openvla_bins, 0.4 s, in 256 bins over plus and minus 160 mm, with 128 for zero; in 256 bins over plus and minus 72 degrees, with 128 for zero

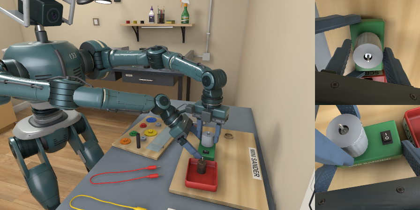R 151 148 746, 69 72 6, -30 37 -88, 103. L 179 112 740, 0 92 38, 84 21 -51, 50. Base. Camera 469, -1 -92 -39

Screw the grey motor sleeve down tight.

128 128 128 128 128 128 217 128 128 128 128 51 95 117 128 128 128
